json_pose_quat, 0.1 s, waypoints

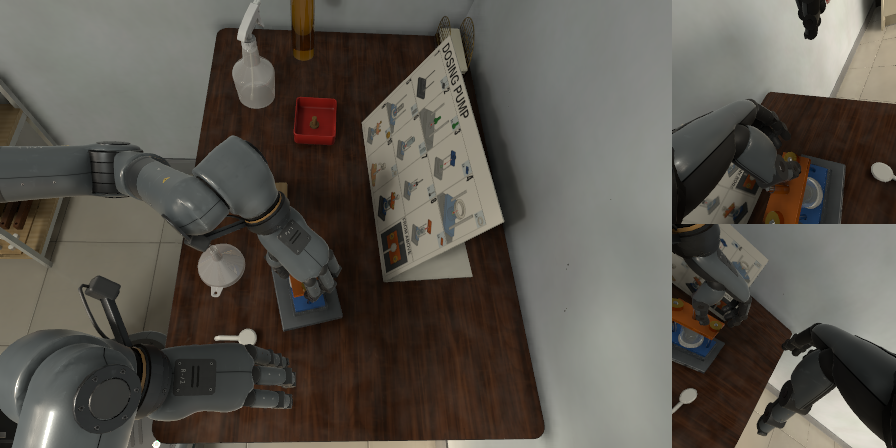R 484 -126 284, 5 -2 -100, 98 -18 6, 96, tips 17 -13 122, 29 103 124, 6 107 125, -18 107 121. L 591 5 203, -1 2 -100, -66 75 2, 34, tips 20 -22 123, 26 -73 125, 6 -71 125, -15 -70 121. Camera 555 -217 844, 17 42 -89, 96 -27 5
{"right": {"position": [0.484, -0.126, 0.284], "rotation": [0.025, 0.768, 0.639, 0.014], "gripper": 0.096, "thumb": [0.017, -0.013, 0.122], "index": [0.029, 0.103, 0.124], "middle": [0.006, 0.107, 0.125], "ring": [-0.018, 0.107, 0.121]}, "left": {"position": [0.591, 0.005, 0.203], "rotation": [0.001, 0.353, -0.936, -0.011], "gripper": 0.034, "thumb": [0.020, -0.022, 0.123], "index": [0.026, -0.073, 0.125], "middle": [0.006, -0.071, 0.125], "ring": [-0.015, -0.070, 0.121]}}

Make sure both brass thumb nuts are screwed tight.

{"right": {"position": [0.484, -0.125, 0.284], "rotation": [0.024, 0.769, 0.639, 0.013], "index": [0.029, 0.106, 0.123]}, "left": {"position": [0.595, 0.039, 0.221], "rotation": [0.002, 0.459, -0.889, -0.010], "gripper": 0.044, "thumb": [0.018, -0.016, 0.124], "index": [0.026, -0.077, 0.125], "middle": [0.006, -0.076, 0.125], "ring": [-0.015, -0.076, 0.121]}}
